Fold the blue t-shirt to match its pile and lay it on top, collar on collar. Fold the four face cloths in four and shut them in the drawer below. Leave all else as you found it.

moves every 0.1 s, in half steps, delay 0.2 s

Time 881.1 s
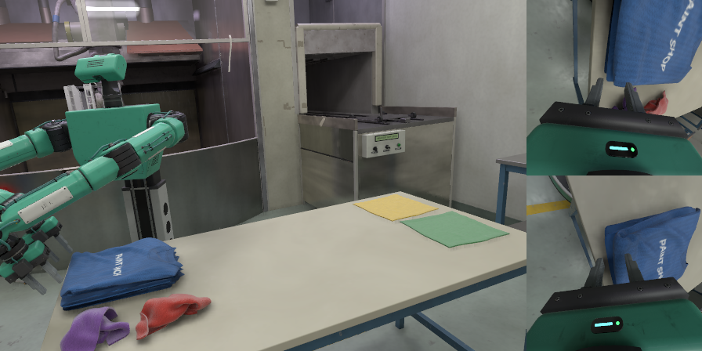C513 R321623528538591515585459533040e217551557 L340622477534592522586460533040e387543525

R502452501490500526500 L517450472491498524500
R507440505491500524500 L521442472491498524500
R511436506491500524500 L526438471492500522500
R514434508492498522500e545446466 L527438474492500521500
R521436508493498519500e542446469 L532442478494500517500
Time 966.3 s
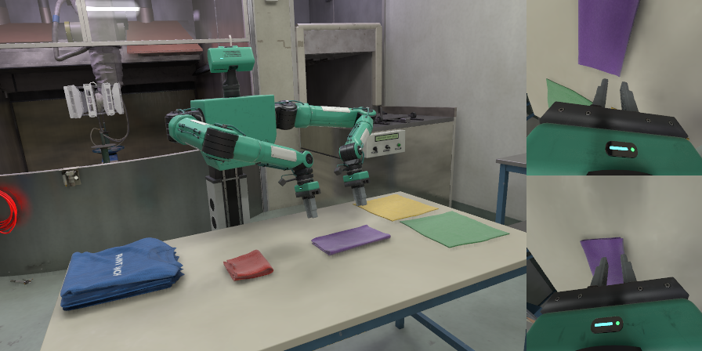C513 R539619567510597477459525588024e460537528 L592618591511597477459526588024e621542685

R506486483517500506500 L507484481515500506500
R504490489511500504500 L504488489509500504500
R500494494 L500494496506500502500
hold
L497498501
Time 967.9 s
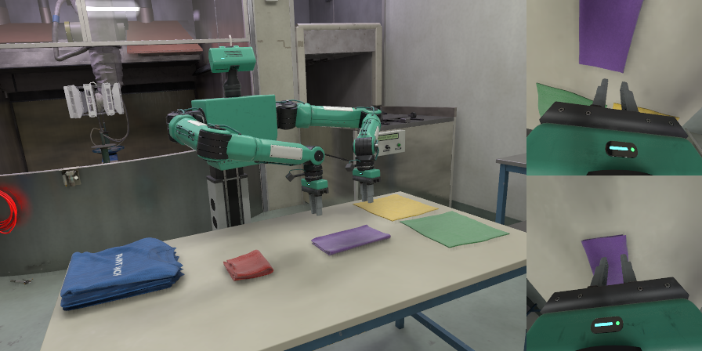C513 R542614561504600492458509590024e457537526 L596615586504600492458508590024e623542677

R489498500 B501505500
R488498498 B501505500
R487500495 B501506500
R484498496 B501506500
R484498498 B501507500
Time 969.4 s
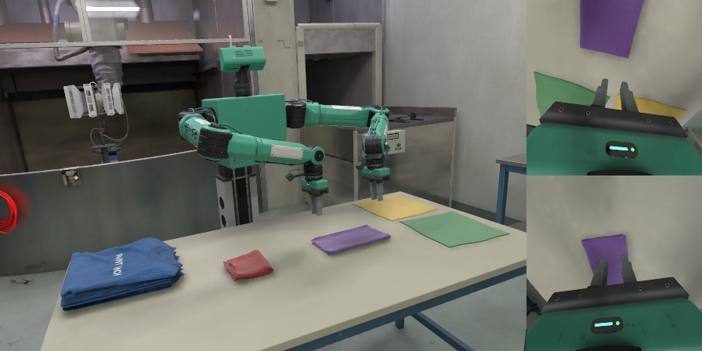C513 R542614562504600492458509590024e458536526 L607615590504600492458508591024e635542681

R477498493 B502512500
R475498493 B501512500
R475498493e481490493 B501512500
R474498495e481492495 Le501496496 B502513500
R473498492 B502514499
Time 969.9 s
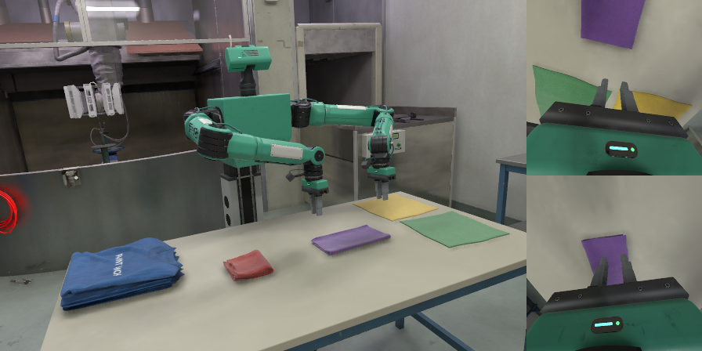C513 R542615562504600492458509591024e458535527 L613615592504600492458508591024e641543683

R474498490 B502514499
R471502491 B501514500
R471498491 B501514500
R471498493 B502514499
R471498493 B502515499
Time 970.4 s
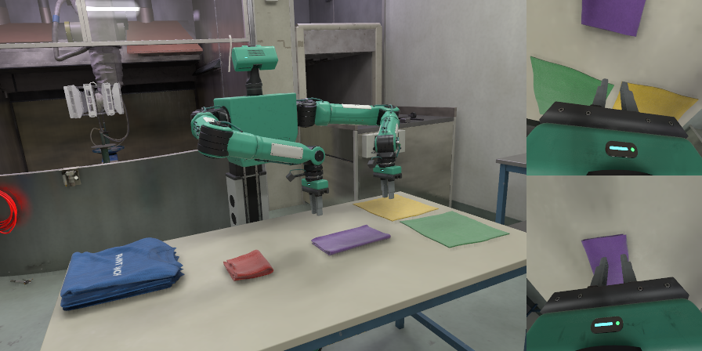C513 R542615561504600492459509591024e458534528 L620615595504600492459508591024e648542685

R469500491 B502515500
R469498491 B502515500
R469498491500498500500 B502516500
R469498491 B502516500
R469498491 B502516499
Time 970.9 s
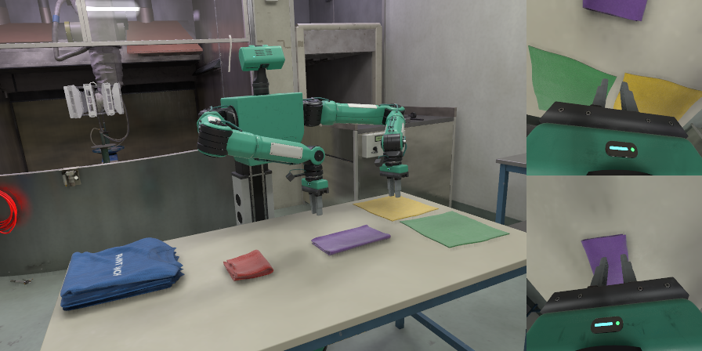C513 R542615561504600492458509590024e458534529 L628615597504600492459508591024e656541688

R467498490 B502516499
R467498492 B502517500
R467498490 B502517500
R467498490 B502517499
R467500490 B502517499
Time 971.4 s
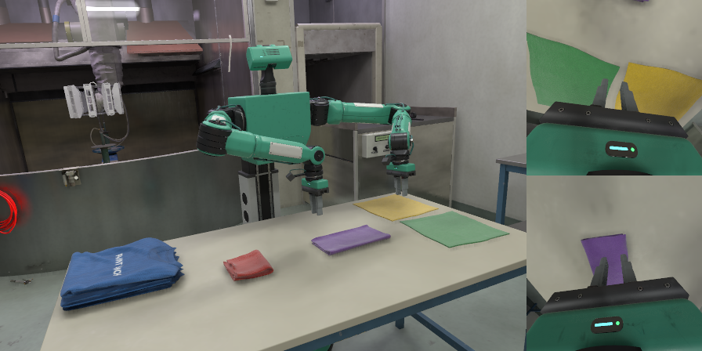C513 R542614561504600492458509590024e457533531 L636615600504600492459508591024e665541690

R466500489e472490500 B502517500
R465498491e468492501 B502517500
R466496489e463498501 B502517499
R466500489e465498502 B502518499
R466500489 B502518500
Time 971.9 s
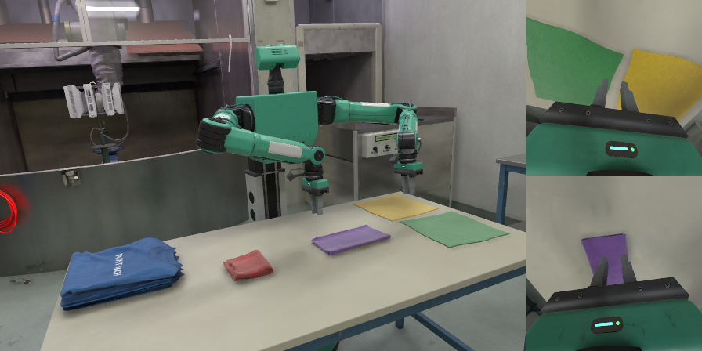C513 R542614561504600492458509591024e456532535 L645614603504600492459508591024e673541693

R467498490 B502518500
R467500492 B502518500
R465498491 B502518499
R466498489 B502517499
R466498489 B502517500
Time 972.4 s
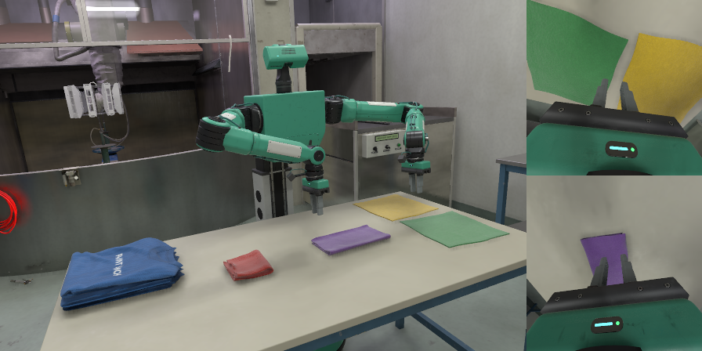C513 R542614562504600492458509591024e456531539 L654615606504600492459508591024e683541696

R465498491 B502518500
R465498491 B502518499
R467500490 B502518499
R466500489 B502518500
R466498489 B502517500
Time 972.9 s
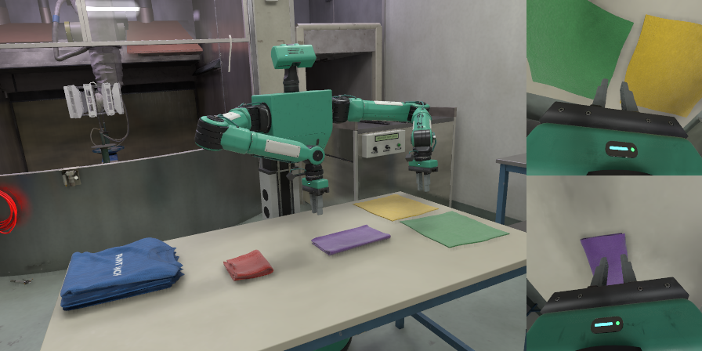C513 R542614562504600492459509591024e454531545 L663615609504600492459508591024e692541699

R467498490 B502517499
R466498489e469494510 B502517499
R467498490e470492512 B502517500
R469498491e468494511 B502517500
R469500492 B502517499
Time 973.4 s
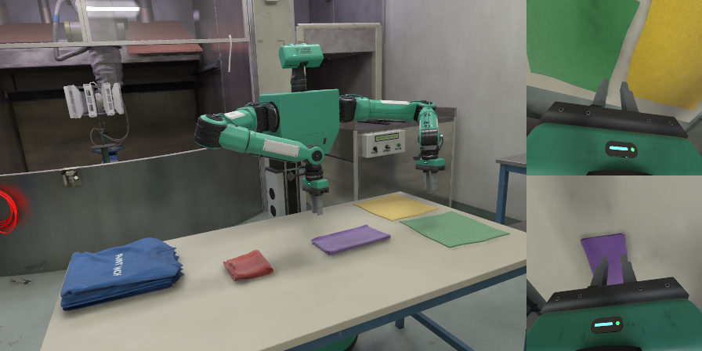C513 R542614562504600492459509591024e453530551 L671615612504600492460508591024e701541702

R467500492 B502517499
R467500490 B502517500
R469498491 B502516500
R471498491500498500500 B502516500
R469498491 B502516499
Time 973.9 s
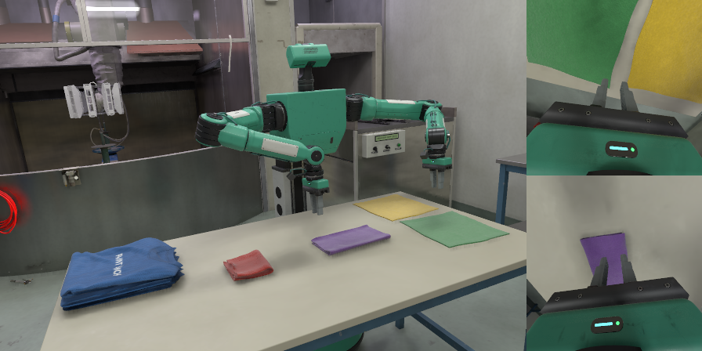C513 R543614562504600492459509591024e452529558 L680615615504600492460508591024e709541705

R469498491 B502516499
R471498491 B502515500
R471500491 B502515500
R471500491 B502515499
R473498492 B502515499
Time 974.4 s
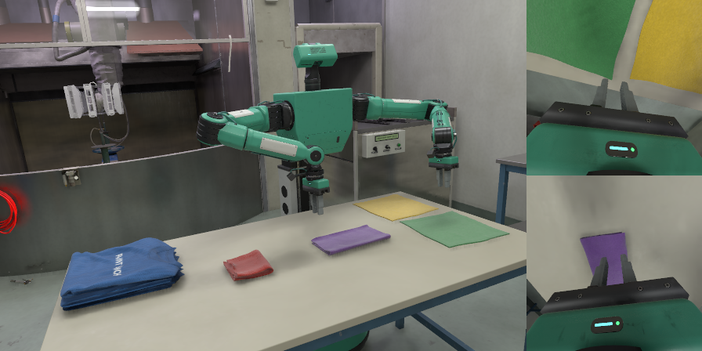C513 R543615562504600492458509590024e452530566 L688614617504600492460508591024e717541707

R474498495 B502514500
R474498495e482494514 B501514500
R473498492 B501514500
R475498493 B502513500
R477498493 B502512500
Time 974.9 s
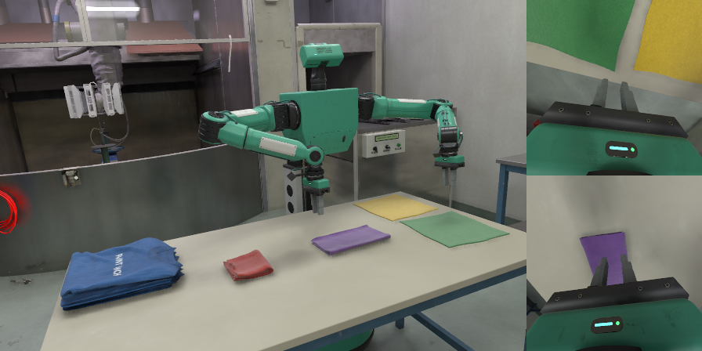C513 R543615562504600492458509591024e453529573 L695615620504600492460508591024e725542710

R477500493 B501512499
R477500493 B501512499
R476498495 B502512500
R479498494 B502512500
R481498493 B501511500
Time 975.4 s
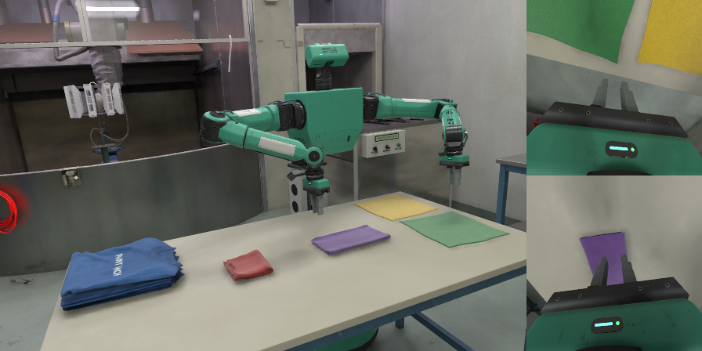C513 R543614562504600492458509591024e453529580 L701614622504600492460509591024e731542712

R481498495 B501510500
R480498497 B501510499
R481500495 B501510499
R482500496 B501509500
R484498496 B501509500
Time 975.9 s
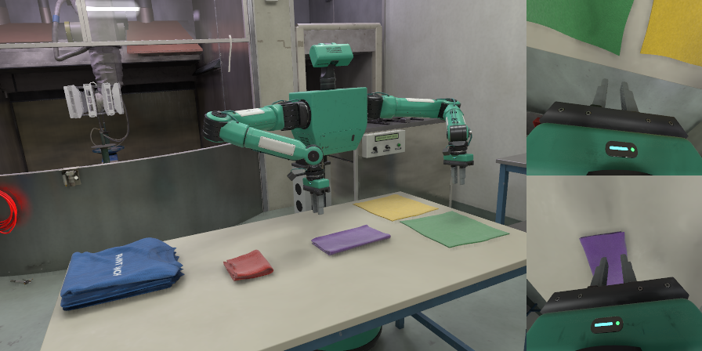C513 R543614562504600492459509591024e454530586 L706614623504600492460508591024e736542713

R484498496 B501509500
R484498496 B501508500
R486498497 B501507500
R488498498 B501507500
R488500498 B501506500
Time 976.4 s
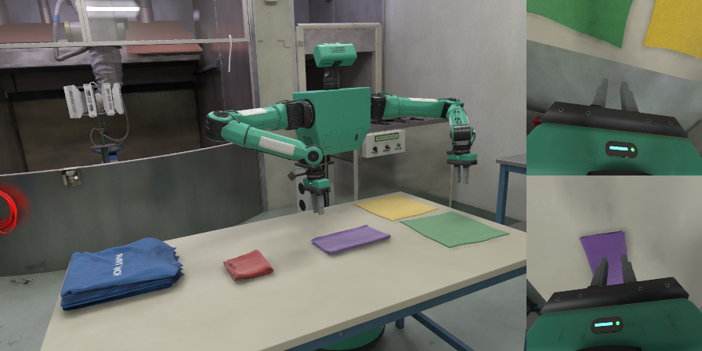C513 R543614562504600492459509591024e455530591 L711614625504600492460508591024e741542715

R488500498 B501506499
R490498498 B500505499
R491498501 B500505500
R491498501 B501504500
R492498499 B501504500
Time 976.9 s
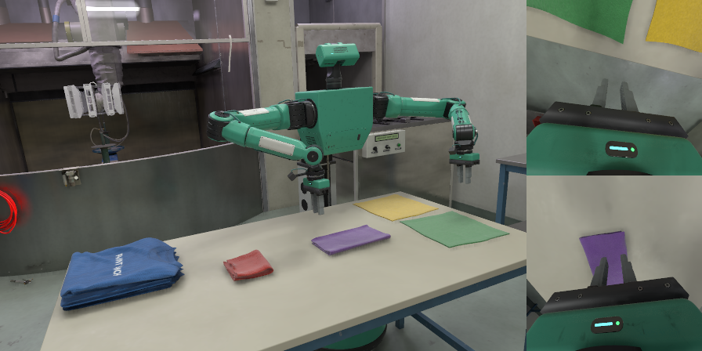C513 R543614562504600492459509591024e456530594 L714614626504600492460508591024e744542716

R494498498 B500503500
R494498500 B500503500
R494498500
B500502500
R497500501
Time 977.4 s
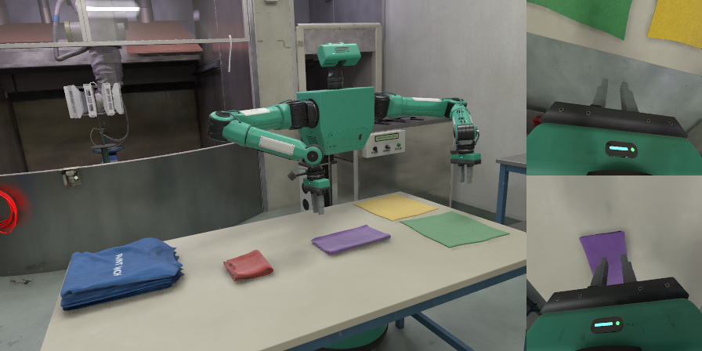C513 R543614562504600492459509591024e457530596 L715614626504600492460508591024e745542716

hold
hold
R497498501
hold
hold
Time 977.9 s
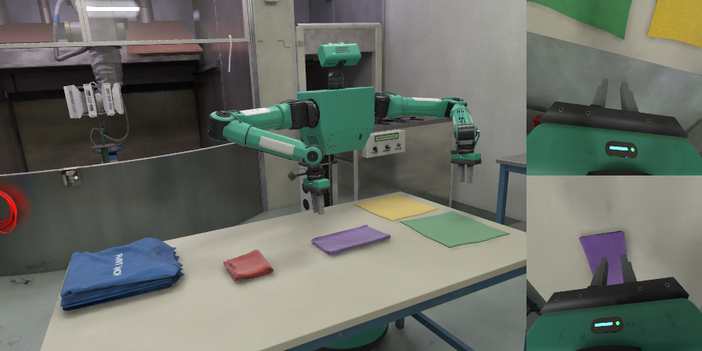C513 R543615563504600492459509591024e457531596 L715614626504600492460508591024e745542716

hold
R500500500500496500516
R499502497500490500500
R500502494500482500500
R501504492501476498500
R500508489503470499500
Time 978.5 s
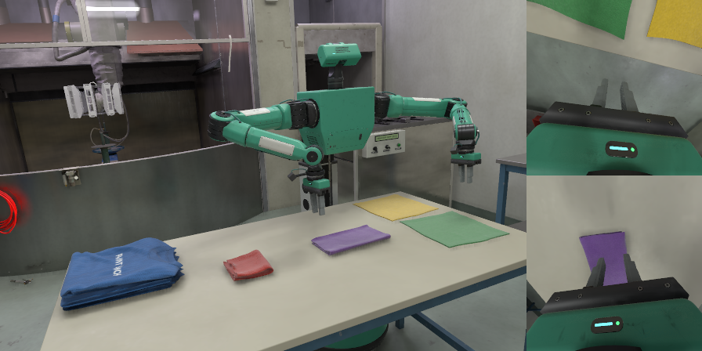C513 R543615562504600492454509588040e457531596 L715614626504600492460508591024e745542716

R500510489503464499500
R501510487503462499500
R500512489503462499500
R500512489501464498500
R500512489501464498500
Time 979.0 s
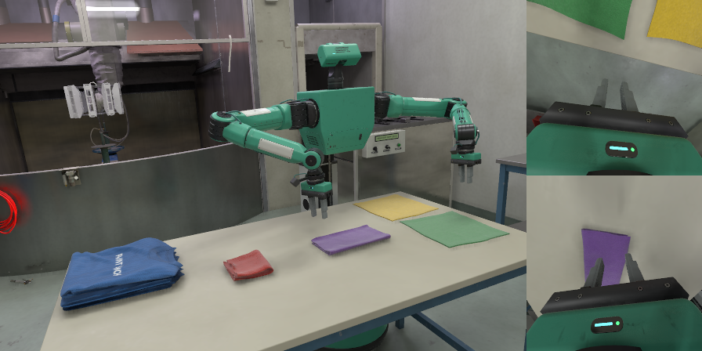C513 R543618558507600496429507570040e458531594 L715614626504600492460508591024e745542716

R501514492503464499500
R501514492503462499500
R501516492501462498500e515496482
R501516492500464500500
R501514492501464498500
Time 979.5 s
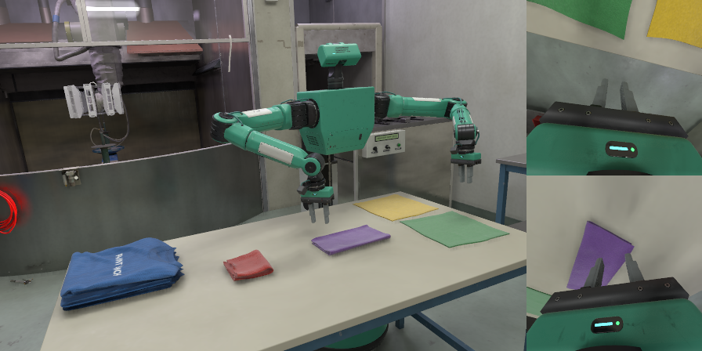C513 R543622555508600501409507542040e461531592 L715614626504600492460508591024e745542716

R500514494501464498500
R502516494498464495500
R502518494498464495500
R500520494498464495500
R502520494496462494500
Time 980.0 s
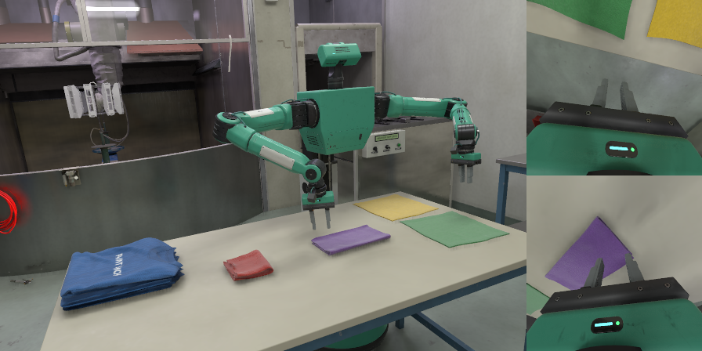C513 R544627553510599503401510509040e463532589 L715614626504600492460508591024e745542716

R501522496496462494500
R503522497498464495500
R503520497498470495500
R501518498498474495500
R500512500497480497500
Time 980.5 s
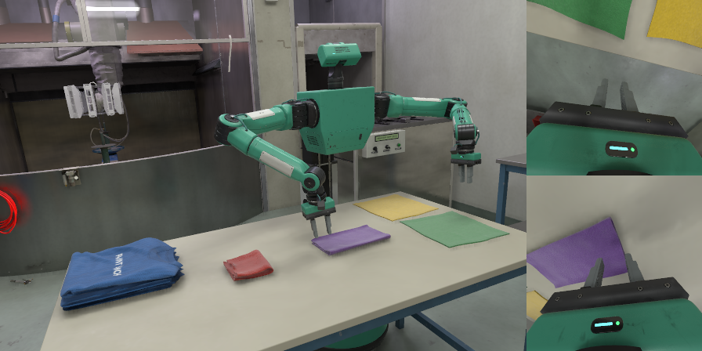C513 R545633551513599505404514474040e465534588 L715614626504600492460508591024e745542716

R500506500499488497500
R500502500500494500500
R499500502500498500500
hold
R499498502
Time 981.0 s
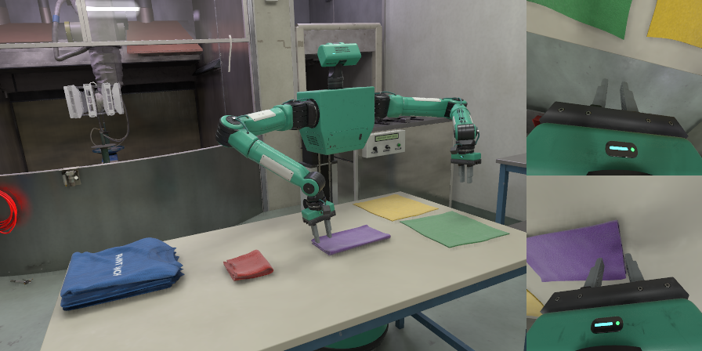C513 R545636550514599506409515461040e466535587 L715614626504600492460508591024e745542716

hold
hold
R501498503
R503498503
hold
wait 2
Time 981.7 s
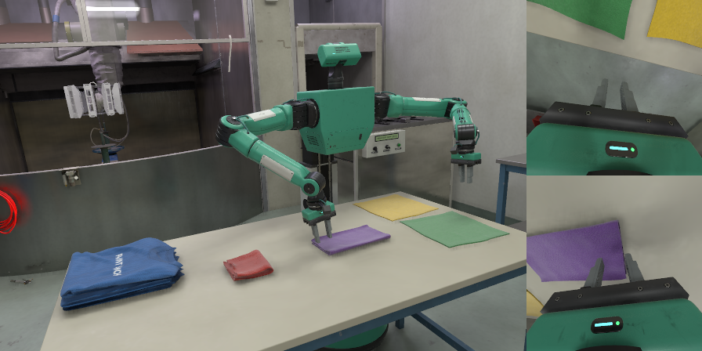C513 R545636551515599506409516461040e466535587 L715614626504600492460508591024e745542716

R499504502e510496491
R499510502
R501518503
R501526503
R501530503
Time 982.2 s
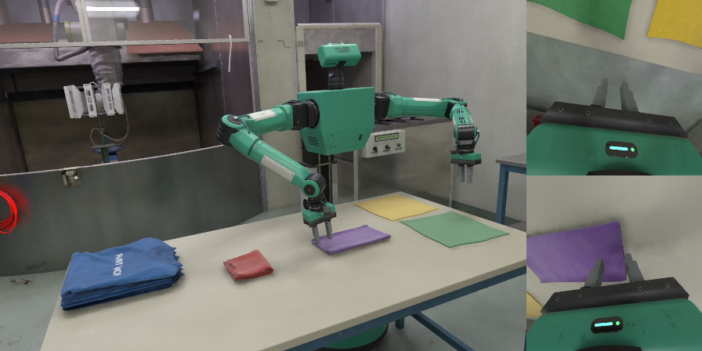C513 R545638551515599506409516461040e467535586 L715614626504600492460508591024e745542716

R499528504
R500520504
R501512503
R501508503
hold
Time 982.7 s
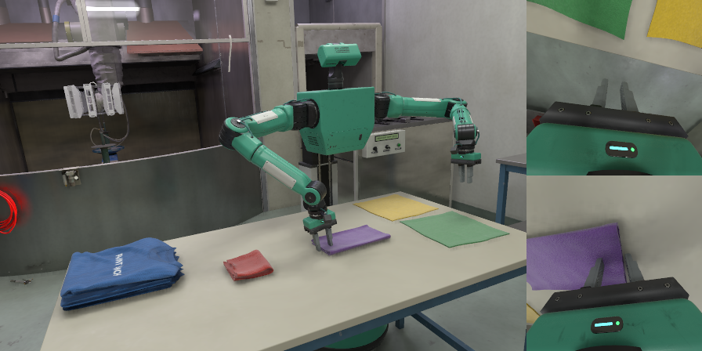C513 R546644551514599505409515461041e469537584 L715614627504600492460509591024e745542716

R499508502501500498497
R499508502501500498490
hold
R500506504501500498509
hold
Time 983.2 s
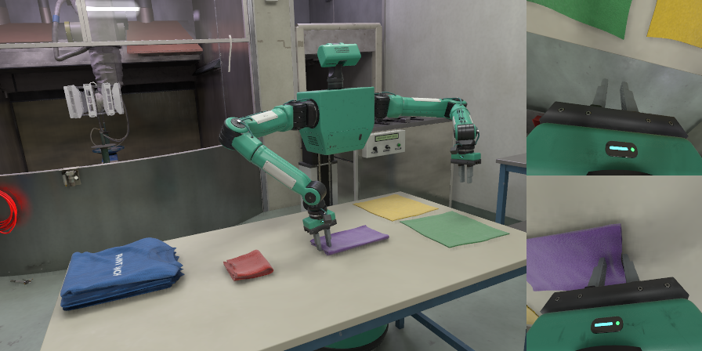C513 R545644551514599505409515462031e469537584 L715614627504600492460508591024e745542716

hold
hold
R497506501502500501497
hold
R499504502501500498497
